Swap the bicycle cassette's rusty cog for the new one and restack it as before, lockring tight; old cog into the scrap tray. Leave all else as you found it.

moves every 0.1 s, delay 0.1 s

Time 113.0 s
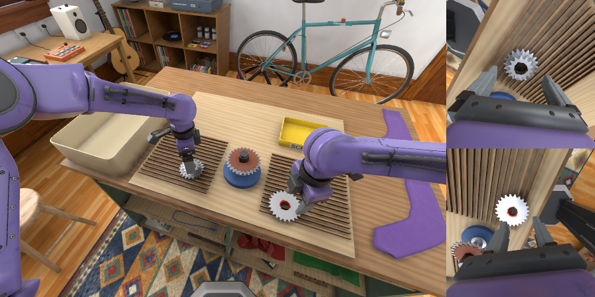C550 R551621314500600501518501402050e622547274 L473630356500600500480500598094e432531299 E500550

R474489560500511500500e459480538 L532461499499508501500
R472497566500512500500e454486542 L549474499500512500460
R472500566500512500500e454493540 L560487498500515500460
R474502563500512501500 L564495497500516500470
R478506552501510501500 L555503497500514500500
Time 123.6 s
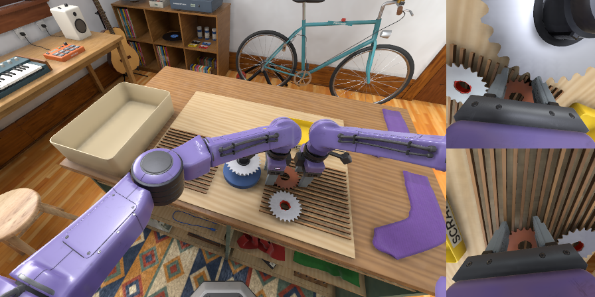C550 R570647346501600500494500400050e617557287 L542647348499600500507500600050e470582306 E500550

R505496500 L495496500
R503491500 L497491500e494497503
R500482498 L499482499
R499476494e507493488 L499476494
R496479483 L496479483
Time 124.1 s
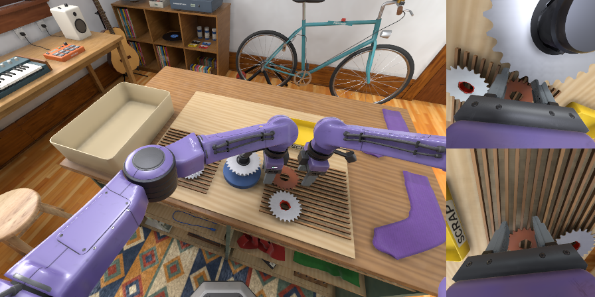C550 R572644346500600500494500400050e619557284 L540644348500600500507500600050e466582308 E500550

R493487469 L493487469
R489495453 L489496452
R487499441 L487500441e468490509
R487502441 L487502441e473490507
R489504449 L488503449e478493504
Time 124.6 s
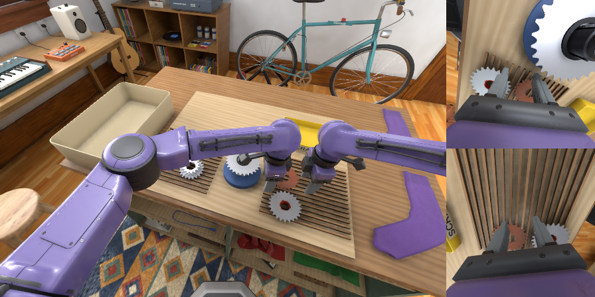C550 R569638332500600501494501400050e624556276 L537638334500600501507499600050e457576311 E500550

R492505466 L492504465e488494503
R496505481 L495505480e495498501
R498505492 Le498497501
hold
hold
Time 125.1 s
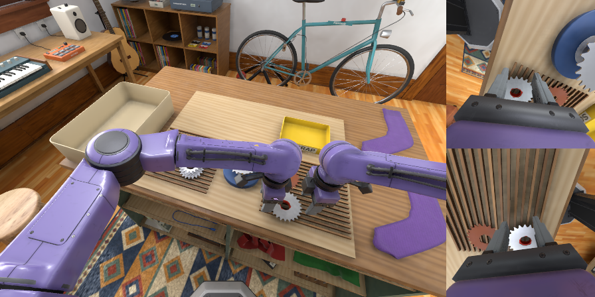C550 R566639318500600501494501400050e629558269 L534639320500600501507499600050e451575313 E500550

hold
hold
R500503500 L501502500
R500505500 L501505500
R499507500 L502507500
R499508500 L501508500
